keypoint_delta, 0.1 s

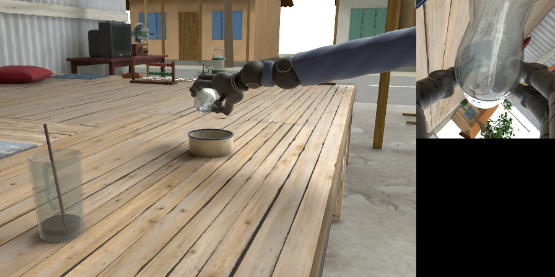R -6 196 1341, -52 38 77, -66 -74 -8, 57, tips 0 -40 176, 15 39 178, -15 39 178. Camera 349, 0 24 97, 100 0 0

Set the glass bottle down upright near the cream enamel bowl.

R508489504486506483514521501t500523494i500482496m500481495
